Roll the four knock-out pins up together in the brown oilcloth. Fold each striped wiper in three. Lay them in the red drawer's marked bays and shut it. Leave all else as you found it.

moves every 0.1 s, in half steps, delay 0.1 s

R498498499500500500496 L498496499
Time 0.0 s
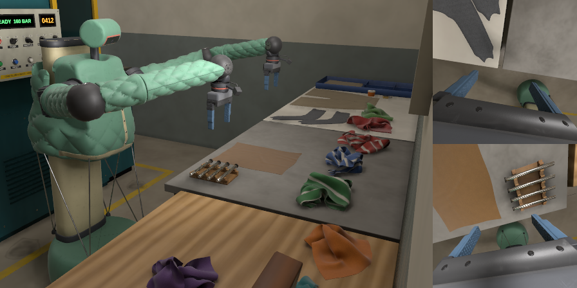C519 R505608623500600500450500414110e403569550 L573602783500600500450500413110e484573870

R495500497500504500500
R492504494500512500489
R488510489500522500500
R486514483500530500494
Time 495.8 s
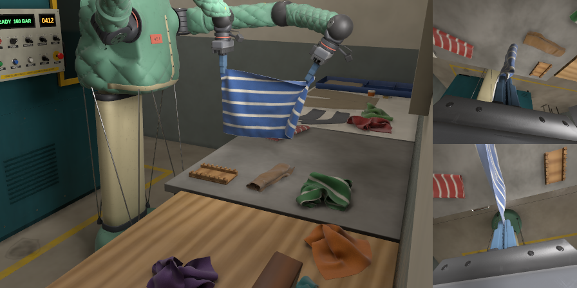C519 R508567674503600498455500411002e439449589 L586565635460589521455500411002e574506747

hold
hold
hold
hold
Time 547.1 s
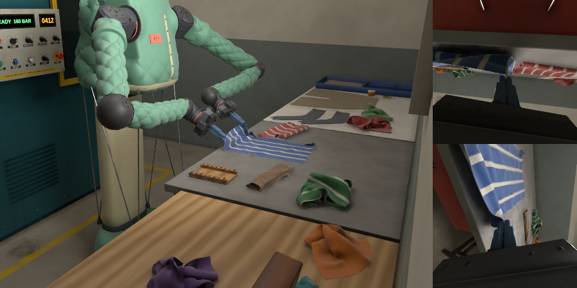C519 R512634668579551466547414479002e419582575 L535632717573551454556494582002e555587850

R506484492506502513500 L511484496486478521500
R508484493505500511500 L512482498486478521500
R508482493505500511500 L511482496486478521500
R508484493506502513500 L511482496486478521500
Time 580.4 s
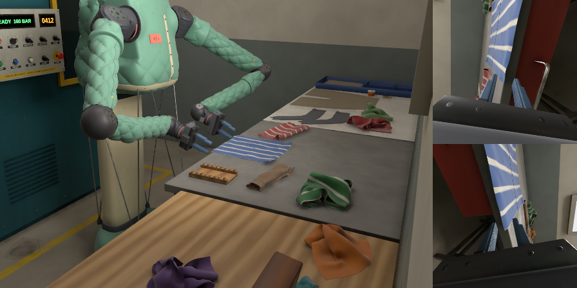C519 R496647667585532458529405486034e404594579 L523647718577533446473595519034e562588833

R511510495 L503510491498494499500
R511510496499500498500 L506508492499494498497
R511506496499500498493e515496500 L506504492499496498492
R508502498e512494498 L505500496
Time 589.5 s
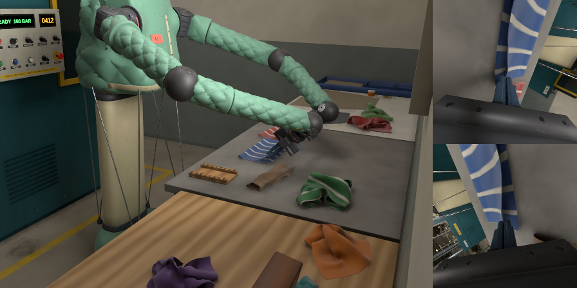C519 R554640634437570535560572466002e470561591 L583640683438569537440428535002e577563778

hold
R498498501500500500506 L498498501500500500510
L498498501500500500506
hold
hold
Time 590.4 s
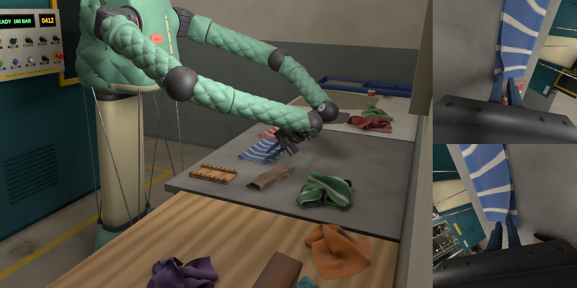C519 R554640634437569535560572466012e470561591 L583640683438569537440428535012e577563778

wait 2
R500494500 L502494499
R504490499 L505490496
R509484495 L508484493
R511482495 L510482493499500498500
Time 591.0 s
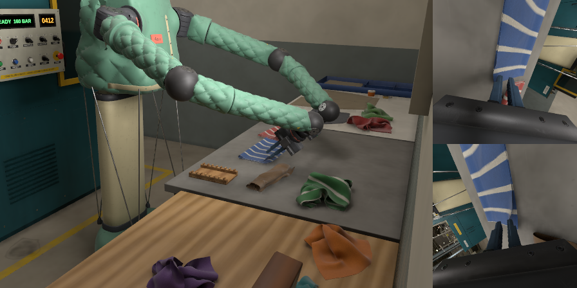C519 R555639633437569535560572466012e470560591 L584639682438569537440428535012e577562777

R510482497498500494500 L509482495496500493500
R505486503494500487500 L501484496492500488500
R498488507487500479500 L493488498488500481500
R493492511486500475500e484484482 L485492500486500475500e506484521
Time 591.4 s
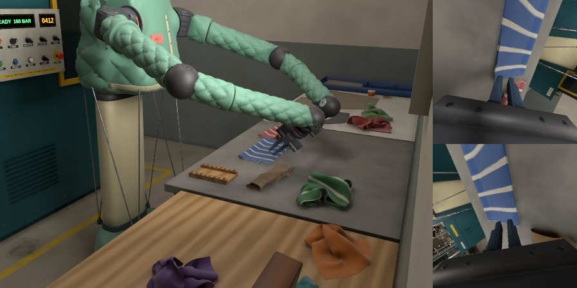C519 R557637633443576532566565463012e468558589 L585636681443576533435435538012e579560780

R489494512485502471500e481484479 L484496503485500471500e508482525
R489496512485502471500 L486496502483500472500
R491496513485502471500 L485496500484500474500
R493498512483502472500 L486498502483500472500
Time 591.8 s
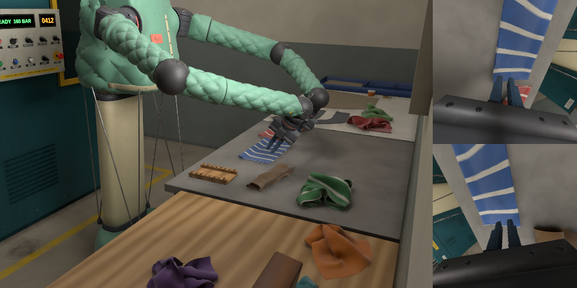C519 R555636635458587524576549457012e463554584 L582636681458587525425451544012e580556787

R490502514484502474500 L482502503485500471500
R486506515483500472500 L480508504483500472500
R484512517485500471500 L478512505484500474500
R484512517485500471500e482498489 L479512506484500474500e501500523
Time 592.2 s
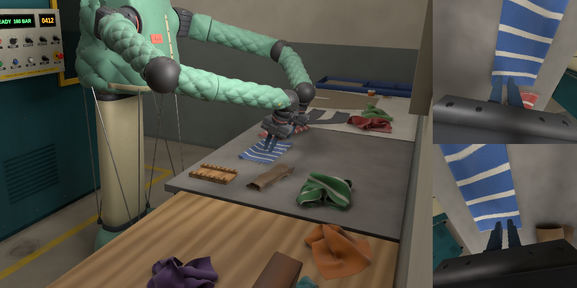C519 R553637638476596513583527451012e456552579 L579638682477596514417473549012e581554796

R484514517485500473500 L477512507485500471500
R486512517485500473500 L479512506483500472500
R488510514487500479500 L482510503487500479500
R492504509491500486500 L488504502492500488500
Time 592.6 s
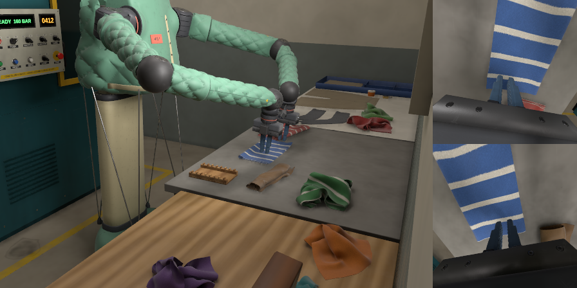C519 R551641642497600502586504449012e450551575 L575641683497600502414497551012e581553804

R495500504496500493500 L492500500496500493500
hold
hold
hold
hold
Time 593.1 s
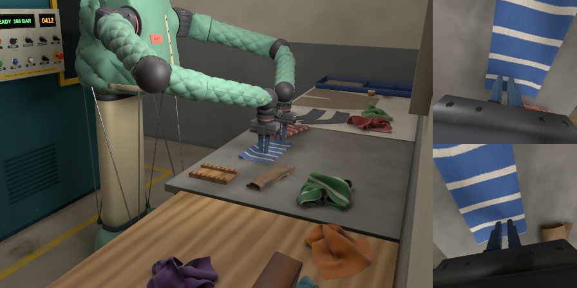C519 R550641642500600500586500449012e449551575 L574641683500600500414500551012e581553805

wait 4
R499504502 L498504501
R499510502 L498508501
R498516501 L498516501
R498516499 L498516501
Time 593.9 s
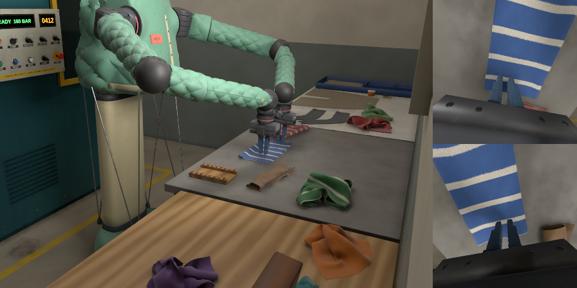C519 R550643642500600500586500449012e449552575 L574642683500600500414500551012e581554805

R498514501 L498516501
R498510501 L498510501
R498506501 L498506501
R498502501 L498502501
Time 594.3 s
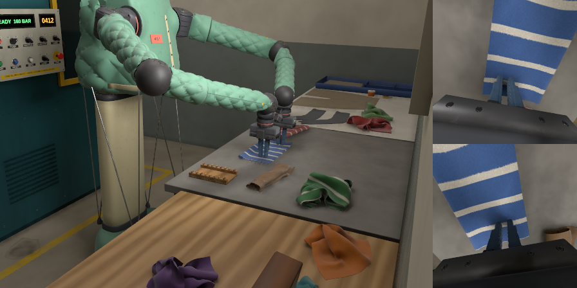C519 R550646642500600500586500449012e449554575 L574646683500600500414500551012e580556804

hold
hold
hold
R500498500 L501498502
R502500501 L504498501
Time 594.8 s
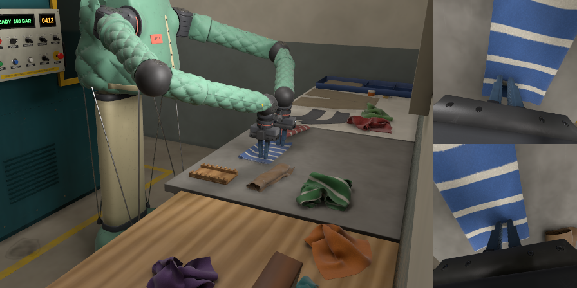C519 R550647642500600500586500449012e449554576 L574647683500600500414500551012e580556804

R507500502 L508500500
R513500500 L510500499
R514500498 L513500500
R514500498 L515500500
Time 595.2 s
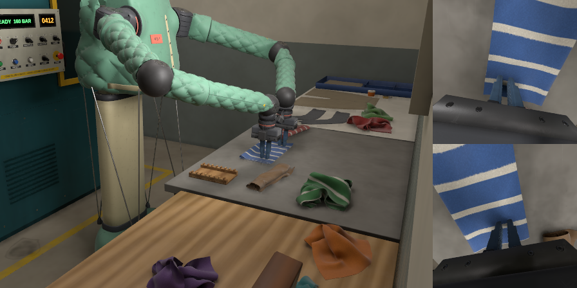C519 R553647642500600500586500449012e451555577 L576647682500600500414500551012e580556804

R515500500 L515500500
R515500502 L515500500
R515500500 L516498499
R515500500 L516498499
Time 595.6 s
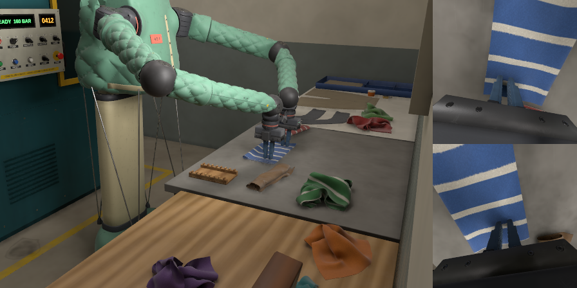C519 R556647642500600500586500450012e453555578 L579647682500600500414500551012e580556804

R513500500 L513500500
R508500500 L509500501
R504500499 L504498501
hold
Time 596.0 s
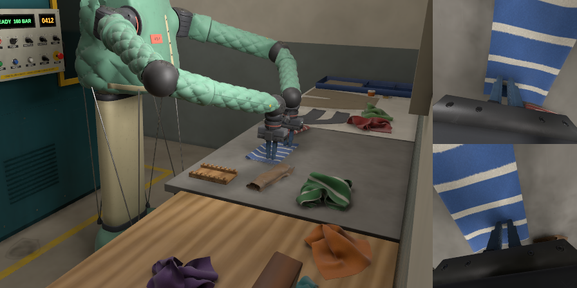C519 R558647641500600500586500449012e454555579 L582647682500600500414500551012e580556804

hold
hold
R504498499 L504500499
R511498495 L513498494
R522500489 L523498487
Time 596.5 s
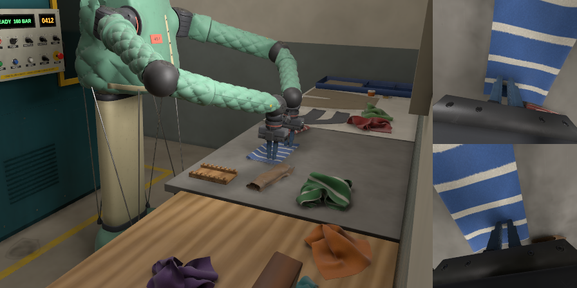C519 R560647641500600500586500449012e455555579 L583647681500600500414500551012e580556803

R533500484 L534498481
R539498477 L537498478
R539498477 L539498477
R539498477 L539498477
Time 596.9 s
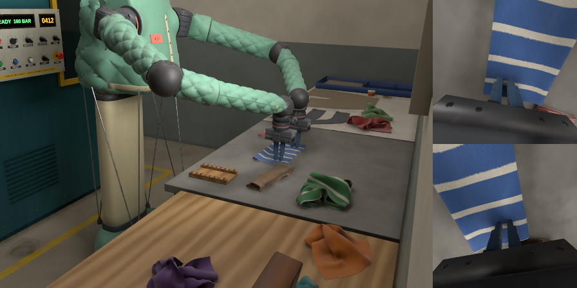C519 R567647637499600500586501449012e459555581 L591647677500600500414500551012e581557799

R539498477 L540498479
R539498477 L540498479
R539498477 L539498477
R539498477 L539498477
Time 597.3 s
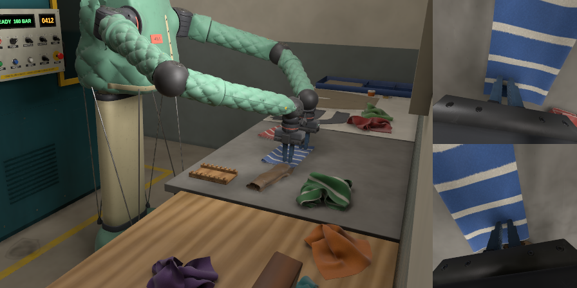C519 R576647632499600500586501450012e463556585 L599647672500600500414500551012e580557793

R539498477 L539498477
R539498477 L539498477
R540498479 L540498479
R540498479 L540498479
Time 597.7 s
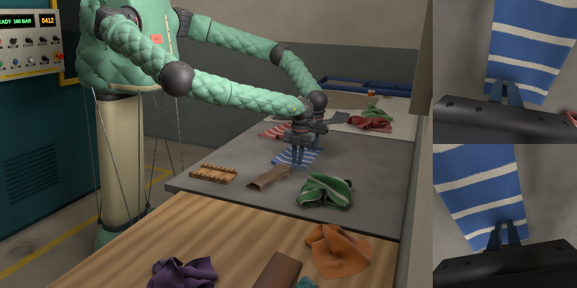C519 R584647627499600500586501449012e468557588 L608647668500600500414500551012e580558787

R539498477 L539498477
R539498477 L539498477
R539498477 L539498477
R540498479 L539498477
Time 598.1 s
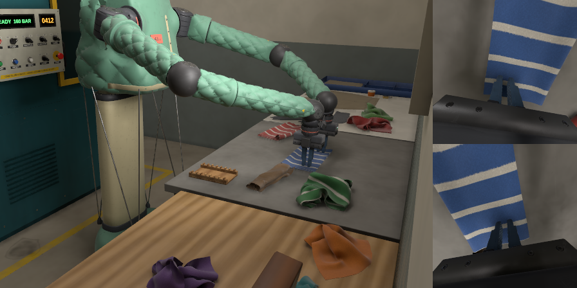C519 R593647622499600500586501450012e474557593 L616647663500600500414500551012e579558780

R538498480 L540498479
R539498477 L539496477
R540498479 L539498477
R539498477 L539498477
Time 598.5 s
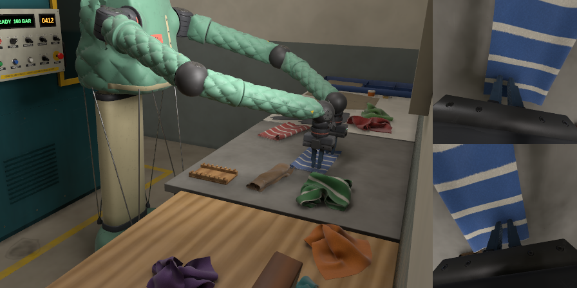C519 R601647618499600500586501449012e480558599 L625647658500600500414500551012e578559772

R540498479 L540498479
R539498477 L539498477
R538498480 L539496477
R532498482 L532498482
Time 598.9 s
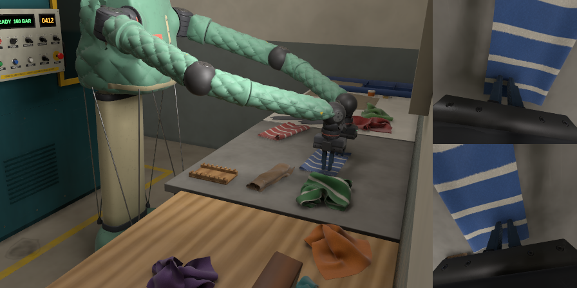C519 R609647614499600500586501449012e485558604 L633647654500600500414500551012e576559765

R523498487 L524498489
R512498492 L513496494
R503498497
hold
